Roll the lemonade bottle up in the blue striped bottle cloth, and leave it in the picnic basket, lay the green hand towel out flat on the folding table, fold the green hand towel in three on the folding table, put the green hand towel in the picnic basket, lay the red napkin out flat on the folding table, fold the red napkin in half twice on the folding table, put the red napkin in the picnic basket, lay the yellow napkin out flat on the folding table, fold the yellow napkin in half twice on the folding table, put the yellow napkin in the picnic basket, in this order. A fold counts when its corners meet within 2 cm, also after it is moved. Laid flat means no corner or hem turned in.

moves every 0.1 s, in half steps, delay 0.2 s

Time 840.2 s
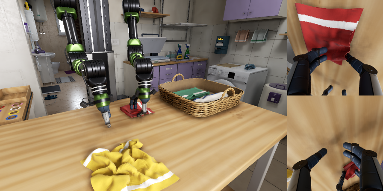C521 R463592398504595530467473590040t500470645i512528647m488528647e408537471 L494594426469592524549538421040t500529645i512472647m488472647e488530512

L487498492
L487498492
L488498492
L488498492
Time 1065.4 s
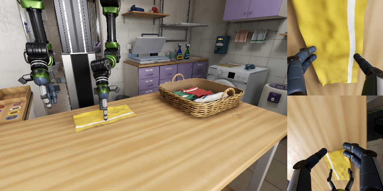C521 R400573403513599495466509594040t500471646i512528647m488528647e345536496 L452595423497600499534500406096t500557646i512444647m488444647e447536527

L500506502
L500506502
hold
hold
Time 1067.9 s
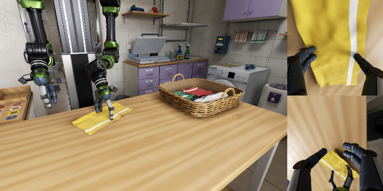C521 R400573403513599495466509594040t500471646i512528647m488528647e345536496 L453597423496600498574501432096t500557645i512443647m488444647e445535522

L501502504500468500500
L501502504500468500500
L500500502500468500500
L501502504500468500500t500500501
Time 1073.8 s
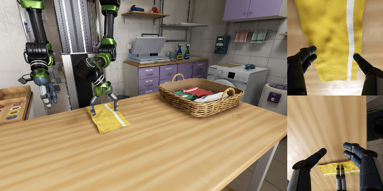C521 R400573403513599495466509594047t500467646i512531647m488531647e345536496 L453593424500600496594501535091t500555646i512447647m488446646e443530506

R518502525498496498500 L507474517498542500500t500498500i500501500m500502500
R521504531498496498500 L508476521500544500500t500493500i500506500m500506500
R526504534498496498500 L508476523500544500500t500497500i500501500m500502500
R529504538497496496500t500499500 L508478525500544498500t500491500i500506500m500507500
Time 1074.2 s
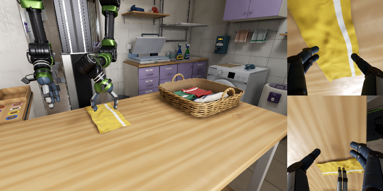C521 R402573405514599494464510593076t500453646i512546647m488546647e344535498 L454589426499600496599501514082t500550645i512451647m488451646e444532511

R531504539497496496500 L507478527500544498500t500501500i500499500m500499500
R531506541497496496500 L507480529498544498500m500499500
R532506543498494498500 L505482530500544500500
R532506543498494498500 L505482530498544500500
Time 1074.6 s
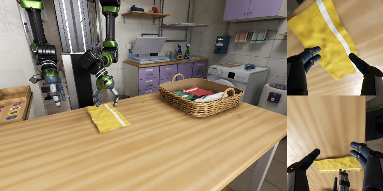C521 R406574411515599493462512592077t500452646i512547647m488546647e341535499 L455586430499600497599501489073t500545646i512455647m488455646e444534518

R531506541498494498500 L503484530496544499500
R529506540497494496500 L501486530493544495500
R529506540495492497500 L497488533489542494500
R529506542495492497500 L496488535487542494500
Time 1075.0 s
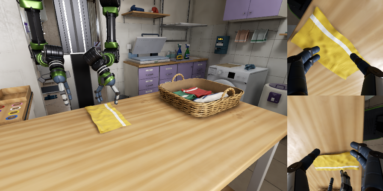C521 R411575417516598492460514590077t500452646i512547647m488546647e337534500 L456583434498600496594500466077t500548646i512453647m488453646e445536527

R532506543495490497500 L494488537487542494500
R532508545497492496500 L492488540487542494500
R534508545497490496500 L493490542485542492500
R534508545497492496500 L491492544485542492500
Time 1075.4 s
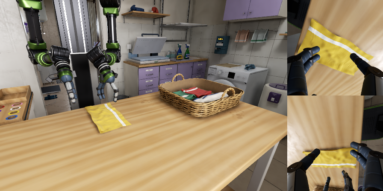C521 R416576423518598491456517588077t500452646i512547647m488546647e333533500 L455582439500599490583495445078t500548646i512453647m488453646e446537539

R534508547497490496500 L489492546485542492500
R536508549497492496500 L487492547485540494500
R536508549497490496500 L488494549487540494500
R536506547497492496500 L487496547487538494500
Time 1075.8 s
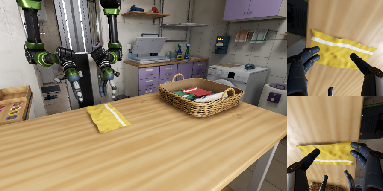C521 R422578430521597490452519586077t500452646i512547647m488546647e330533499 L454580445501598482568486428078t500548645i512453647m488453646e447536552

R526504536 L490498536489530496500
L493498521
hold
R500500502500498500500
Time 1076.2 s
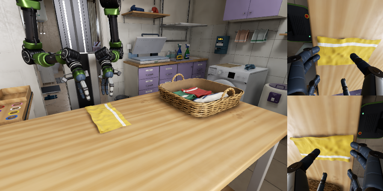C521 R427579437522597490449521584077t500452646i512547647m488546647e328533496 L452580452499597475553480418078t500548645i512453647m488453646e447534565

hold
hold
hold
R486504527491500493500 L484504527493500495500
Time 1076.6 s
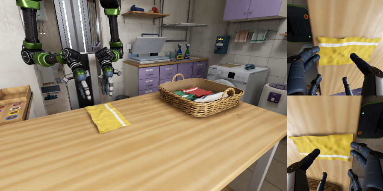C521 R427579438523597490448521583077t500452646i512547647m488546647e328533495 L452580452499597475551479417078t500548645i512453647m488453646e447533567

R472510553482500489500 L468510550484498488500
R461514571475500486500 L457514568477500486500
R458516576473500484500 L453516573473500484500
R463520569473500482500 L456520566471502485500
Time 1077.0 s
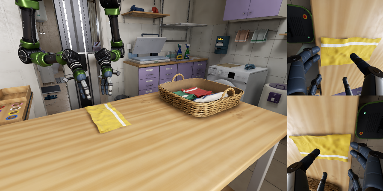C521 R425580442525596485449527582077t500452646i512547647m488546647e324531495 L449581456502596471551474418078t500548645i512453647m488453646e449532571

R469524560473500482500 L463524557471500483500
R479526542473498482500 L474526541471500483500
R485528529472498480500 L482528527471500483500
R491534518472500480500 L488534516471502483500
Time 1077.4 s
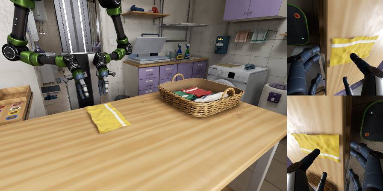C521 R419583452533590471452543577077t500452646i512547647m488547647e309526487 L443584467511590457548457423078t500548645i512453647m488453646e463527581

R494540511470500481500 L491540510471502483500
R497546509470500481500 L495546507469500483500
R497552507468500481500 L497552505469500483500
R499554504468500481500 L497556505469500483500
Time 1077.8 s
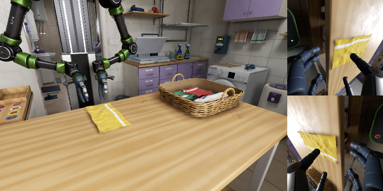C521 R418589455542580458457559569077t500452646i512547647m488547647e307525475 L441589469519580443542441431078t500548645i512453647m488453646e473526577

R499554504470500481500 L496556503470500481500
R501548504470498481500 L496550503471500483500
R500542502473498482500 L498542500473500484500
R503534495480498487500 L501532496480502487500
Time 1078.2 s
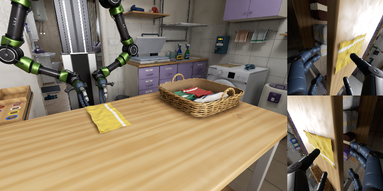C521 R418597455550567445465574558077t500452646i512547647m488547647e314528469 L441598469527567431536426443078t500548645i512453647m488453646e475528568

R508528488487500492500 L506526489486500490500
R514522477491500495500 L513522480491500493500
R517518471493500497500 L517520471493500495500
R521516466493500497500 L521518466493500497500
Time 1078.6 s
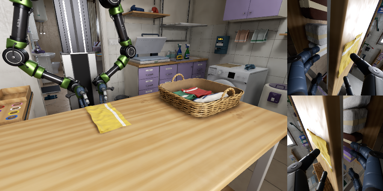C521 R419602454555557438470582549077t500452646i512547647m488547647e322531469 L442603468531557424530418451078t500548645i512453647m488453646e471531562

R521514466495500497500 L523514466495500497500
R517512469495500497500 L521510468495500497500
R514508475 L520508472
R511506480 L516506475
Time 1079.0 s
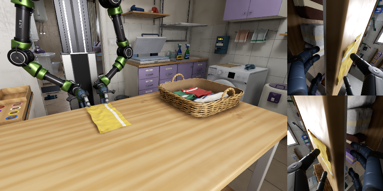C521 R422605449556554437471584546077t500452646i512547647m488547647e324532475 L445605463532553422528416454078t500548645i512453647m488453646e465533562

R510506484 L514506477
R508506488 L509506482
R507504493 L506506489
R503506495 L503506493
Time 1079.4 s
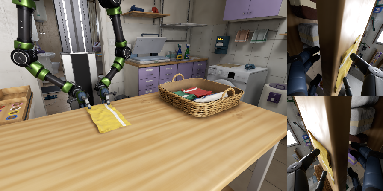C521 R424606445556553436472585545077t500452646i512547647m488547647e325533479 L448607459532552421528415455078t500548645i512453647m488453646e461533562

R502508498 L502506498
R500508500 L502508498
R500508500 L500508500
hold
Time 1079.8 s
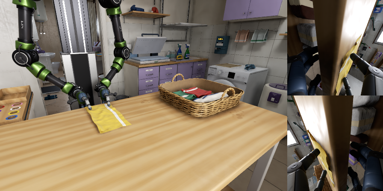C521 R425607444556553436472585545077t500452646i512547647m488547647e327533480 L448608457532552421528415455078t500548645i512453647m488453646e459534562

hold
hold
hold
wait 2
L500502500
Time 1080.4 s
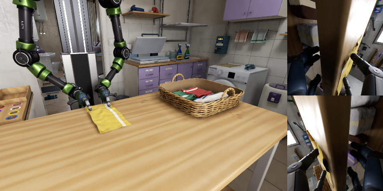C521 R425608444556553436472585545078t500452646i512547647m488547647e328533480 L448609457532552421528415455079t500549645i512453647m488453646e459534561

hold
Lt500499500
hold
Lt500498500
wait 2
R500502500
R498502500 Lt500497500
R497502505 L497500505
R495502509 L495500509
R492502513 L492502513t500497501
R492500515 L492502515
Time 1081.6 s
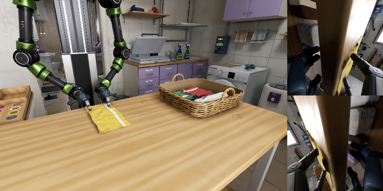C521 R425608445556552436472585545078t500451646i512547647m488547647e328533480 L448609457533552421528415455079t500549645i512453647m488453646e459534561

R490500516t500502500 L491502518
R492500515 L491500518t500496500
R492500513t500503500 L491500518t500495500
R492500513 L492500515
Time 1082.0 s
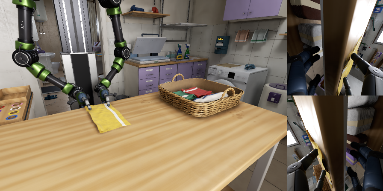C521 R424609447556552436472585545079t500450646i512547647m488547647e327533479 L447609459533552421528415455080t500550646i512453647m488453646e460534561

R492500513 L490500516t500495500
R490500516 L490502516
R490500516 L490502516
R490500516t500503500 L490502516t500495500
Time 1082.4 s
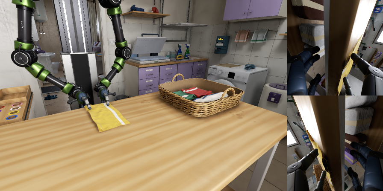C521 R422609449556552436472585545078t500451646i512547647m488547647e327533477 L446609462532552421528415455079t500549646i512453647m488453646e462534560

R492500515 L493502517
R492500515 L491502518
R492500515t500503500 L493502517t500494500
R492500513 L490502516
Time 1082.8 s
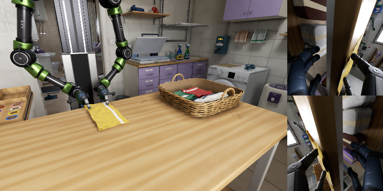C521 R421608451556552436472585545078t500451646i512547647m488547647e327533475 L444609464532552421527415455079t500549646i512453647m488453646e464533559

R492500513t500504500 L490500516
R492502513 L490502516
R492502515 L491502518t500493500
R492502515 L491502518
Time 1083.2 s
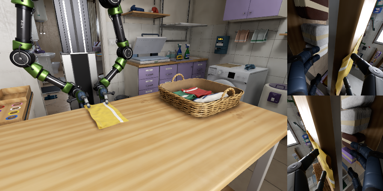C521 R420608453556552436472585545078t500451645i512547647m488547647e328533473 L443609467532552421528415455079t500549646i512453647m488453646e465533558

R492500515 L493502517
R492500513 L492502515
R494500511
hold
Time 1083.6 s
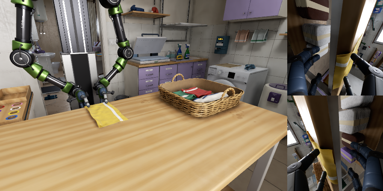C521 R418609456556552436472585545078t500451645i512547647m488547647e329533471 L442609469533552421527415455079t500549645i512453647m488453646e467533557

hold
Rt500504500 L498502502t500493500
hold
hold
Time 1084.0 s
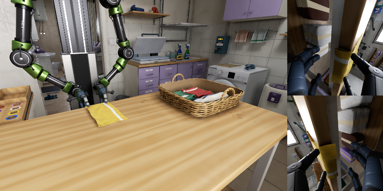C521 R418608457556552436472585545078t500451645i512547647m488547647e329533470 L441609471533552421527415455079t500549645i512453647m488453646e468533556

hold
Rt500504500 Lt500492500
hold
hold
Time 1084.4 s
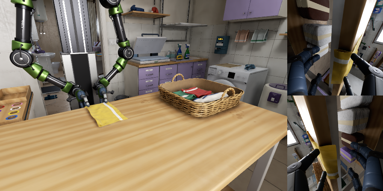C521 R418608457556552436472585545078t500452645i512547647m488547647e329533470 L441609471533552421527415455079t500549645i512453647m488453646e468533556

hold
hold
hold
hold
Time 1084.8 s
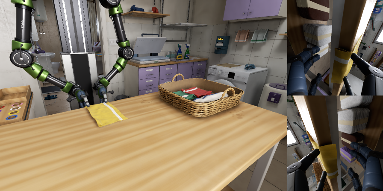C521 R418608457556552436472585545078t500452645i512547647m488547647e329533470 L441609471533552421527415456079t500549645i512453647m488453646e468533556

hold
R500494498 L500496500t500492500
R500488498 L500490498
R499484496 L500486498t500492500
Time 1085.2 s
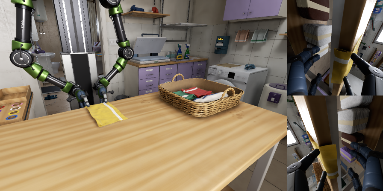C521 R418608457556552436472585545078t500452645i512547647m488547647e329533470 L441609471533552421527415456078t500549645i512453647m488453646e468533556

R501484496 L499488496
R505488491t500498500 L503490491
R508492487t500497500 L508494485t500499500
R513496480 L513496480t500504500
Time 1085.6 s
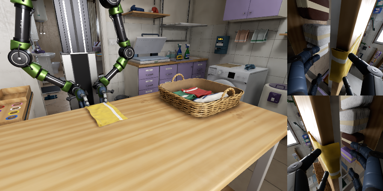C521 R418606456556553436472585545074t500455645i512547647m488547647e328532469 L441607470533552421528415455072t500542645i512453647m488453646e469533557

R514498475t500498500 L516496475t500506500
R516496475 L516496475t500506500
R516496475 L516496475t500504500
R516496475 L516496475
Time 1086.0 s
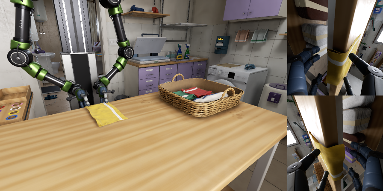C521 R420606453556553436472585545077t500452645i512547647m488547647e326532472 L443606467532552421528415455075t500545645i512453647m488453646e467533559

R514496477 L514496475
R510498484 L509496482
R505498491
hold
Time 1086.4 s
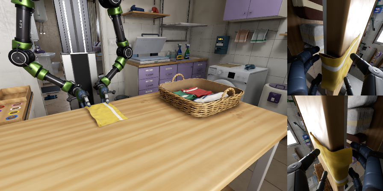C521 R422605449556553436472585545077t500452645i512547647m488547647e325532476 L445606463533552421528415455078t500548645i512453647m488453646e465533562

hold
hold
R500494500t500505500i500496500m500496500 L500494502t500496500i500504500m500505500
R500490500t500512500i500488500m500488500 L500490502t500488500i500511500m500512500
R498486502t500512500 L500486502t500488500i500511500m500512500
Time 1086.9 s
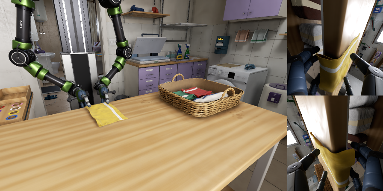C521 R423605448556553436472585545077t500452645i512547647m488546647e325532477 L446606462532552421528415455078t500548645i512453647m488453646e464533562

R499486504t500511500i500488500m500488500 L498486502t500488500i500512500m500512500
R497490507t500503500i500498500m500498500 L497490505t500497500i500502500m500502500
R497492507t500508499i500494499m500493499 L495492507t500492499i500506499m500506499
R492494513t500513497i500489498m500488498 L492496513t500487497i500510498m500512498
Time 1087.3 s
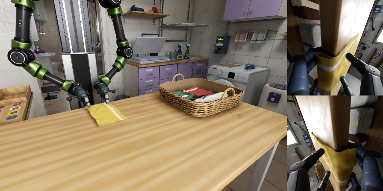C521 R422603448556553436472585545053t500465645i512535647m488536647e323532476 L446604462532552421528415455053t500535646i512465647m488465647e465532563

R489496520t500516496i500486497m500485497 L489498520t500484496i500513497m500515497
R484496527t500513497i500486497m500484497 L484498527t500487496i500513497m500516497
R483494531t500506499i500488498 L481496530t500508502i500501500m500503500
R483490529t500502501i500490499m500489498 L483492529t500510503
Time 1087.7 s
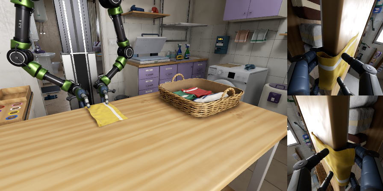C521 R422603449556552436472585545039t500477643i512532647m488534647e323532475 L445604464533552421528415455039t500524643i512468647m488467647e466532563

R486486525t500500501i500492499m500491499 L486488525t500511503
R490486514502500502500i500495499m500497500 L490486516502500502500t500504501
R493484507t500499501i500498500 L495484509505500503500
R495482505505500503500t500492502i500504501m500505501 L495480505505500503500t500498499m500499500
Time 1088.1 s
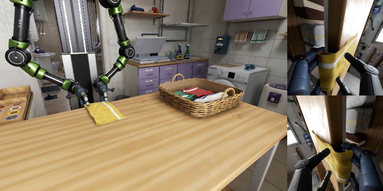C521 R419602454556552436472585545028t500479644i512524646m488523646e324531471 L442602468533552421527415455048t500534646i512469647m488470647e469532561

R495480507505500503500t500490502i500507501m500508501 L497480507507500503500
R497482509505500503500t500491501 L495482507
R497488507
Ri500502500 L497492505
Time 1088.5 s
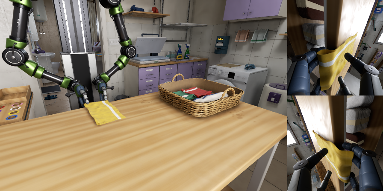C521 R419599455556555437471583547040t500471646i512528647m488528647e322530469 L442600469532555422529417453046t500532645i512469647m488469647e472531562

hold
hold
L500500500
L500498500
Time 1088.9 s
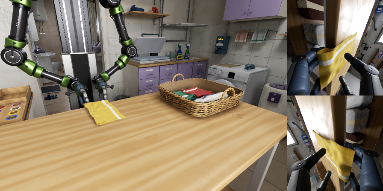C521 R418598455555556438470583547045t500468646i512530647m488531647e321530468 L441598469531555423529417452046t500532645i512469647m488469647e474530562

R498496502 L498496502
R497494505502500500500 L495492505502500502500
R497490507502500502500 L495488507
R497490507 L495486507
R497488507504500501500 L495486507502500502500
R495488507505500503500 L495488507505500503500
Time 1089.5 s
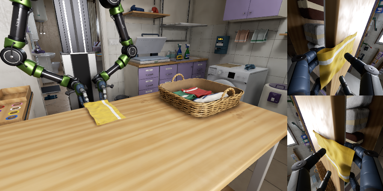C521 R418597456555556438470582548045t500468646i512531647m488531647e320530467 L441598470531556423530418452046t500532645i512469647m488469647e474530562

R495488507505500503500 L495488507505500503500
R495488507505500503500 L495488507505500503500
hold
hold
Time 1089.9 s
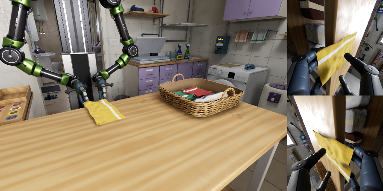C521 R418596457554558439469581550045t500468646i512531647m488531647e319529465 L440596471530558424531419450046t500532645i512469647m488469647e476529563

hold
hold
hold
R498500500502500502500t500505500i500495500m500495500 L500500502502500502500t500496500i500505500m500505500
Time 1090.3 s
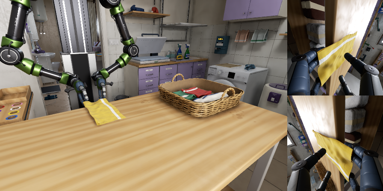C521 R417595457554559440468580551045t500468646i512531647m488531647e319529465 L440595471530559425531420449046t500532645i512469647m488469647e477529563

R498502502 L500502502504500501500
R498504502505500503500t500505500i500495500m500495500 L498504502505500503500t500495500i500505500m500505500
R499504504505500503500t500505500i500495500m500495500 L499506504505500503500t500496500i500505500m500506500
R499504504505500503500t500505500i500495500m500495500 L497506505505500503500t500496500i500505500m500506500
R499504504505500503500t500505500i500495500m500495500 L497504505507500503500t500496500i500505500m500506500
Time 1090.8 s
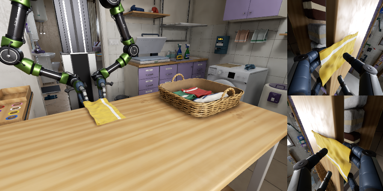C521 R417595457553561441467579552036t500473645i512526647m488526647e318528465 L440595472529561426532421448037t500528645i512474647m488474647e477529563

R497506505507500503500t500505500i500495500m500495500 L497504505507500503500t500496500i500505500m500506500
R496506503507500503500t500505500i500495500m500495500 L499504504507500503500t500496500i500505500m500506500
R496506503507500503500t500505500i500495500m500495500 L499506504505500503500t500496500i500505500m500506500
R497506505505500503500t500505500i500495500m500495500 L499506504505500503500t500496500i500505500m500506500
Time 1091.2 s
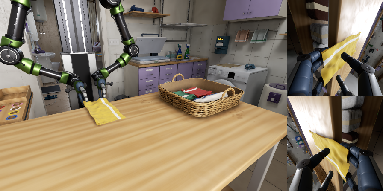C521 R417596458552564443466577555024t500479645i512520647m488520647e318528465 L439596472528564428534423445026t500523645i512479647m488480647e478529564

R497504505505500503500t500505500i500495500m500495500 L497506505505500503500t500496500i500505500m500506500
R497504505505500503500t500505500i500495500m500495500 L497504505505500503500t500496500i500505500m500506500
R497504505505500503500t500505500i500495500m500495500 L497504505507500503500t500496500i500505500m500506500
R497504505505500503500t500505500i500495500m500495500 L497504505507500503500t500496500i500505500m500506499
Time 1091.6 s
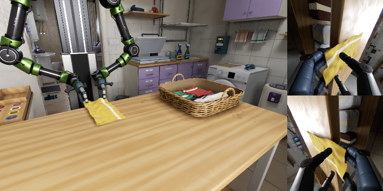C521 R416597459551566445465574557012t500485646i512514647m488515647e317528464 L439597473527566430535426443015t500518645i512485647m488487647e478528564

R497504507507500503500t500505500i500495500m500495500 L497504505507500503500t500496500i500505500m500506499
R497504507507500503500t500505500i500495500m500495500 L497504507505500503500t500496500i500505500m500506500
R497506507t500505500i500495500m500494500 L497504507t500496500i500505500
R497506505t500505500i500495500m500494500 L497506507t500496500i500505500m500505500
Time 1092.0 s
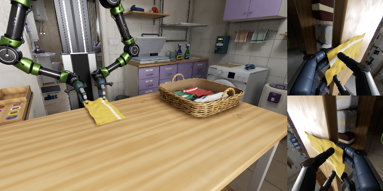C521 R416598459550569447463572559001t500491646i512509647m488509647e317528464 L439598473526569432536428441004t500514645i512491647m488494646e478528564

Rt500506500i500494500m500494500 Lt500496501i500505500
R498502502t500503499i500493499m500493499 L498504502t500495500i500506499
R498502502t500509496i500493497m500492497 L498502502t500494499i500505499
Rt500516492i500488494m500487494 Lt500497499i500503499
